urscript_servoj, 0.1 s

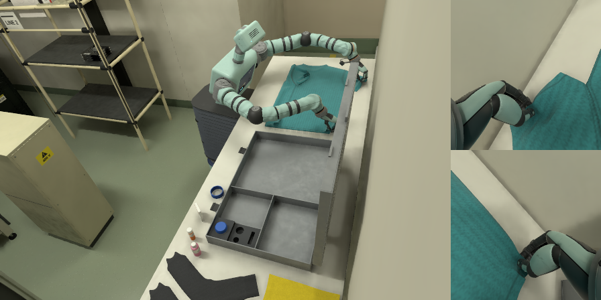R joints 98 51 -68 74 -135 74 -159, 731 -147 14, -3 0 -100, 99 15 -3, 0, tips 14 37 102, 17 49 105, 3 48 104. L joints 98 66 -75 60 107 -59 23, 754 335 21, -1 -1 -100, -98 19 0, 0, tips 14 -37 102, 19 -48 105, 4 -45 104. Torso joints 94. Base. Camera 1085 -1440 1173, -47 56 -68, 85 51 -17
servoj([1.7146, 0.8849, -1.1847, 1.3000, -2.3593, 1.2962, -2.7780]) # right
rq_move(255) # right
set_thumb([0.014, 0.037, 0.102]) # right
set_index([0.017, 0.049, 0.105]) # right
set_middle([0.003, 0.048, 0.104]) # right
servoj([1.7037, 1.1455, -1.3011, 1.0552, 1.8748, -1.0274, 0.4017]) # left
rq_move(255) # left
set_thumb([0.014, -0.037, 0.102]) # left
set_index([0.019, -0.048, 0.105]) # left
set_middle([0.004, -0.045, 0.104]) # left
set_torso([0.094])
set_base([0.000, 0.000, 0.0000])

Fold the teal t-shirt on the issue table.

servoj([1.7166, 0.9231, -1.1777, 1.3711, -2.3836, 1.2970, -2.7359]) # right
set_thumb([0.015, 0.050, 0.096]) # right
set_index([0.017, 0.037, 0.100]) # right
set_middle([0.004, 0.045, 0.102]) # right
servoj([1.7368, 1.2100, -1.3137, 1.1530, 1.8623, -1.0339, 0.4538]) # left
set_thumb([0.015, -0.050, 0.096]) # left
set_index([0.017, -0.034, 0.099]) # left
set_middle([0.004, -0.042, 0.102]) # left
set_base([0.000, 0.000, -0.0003])
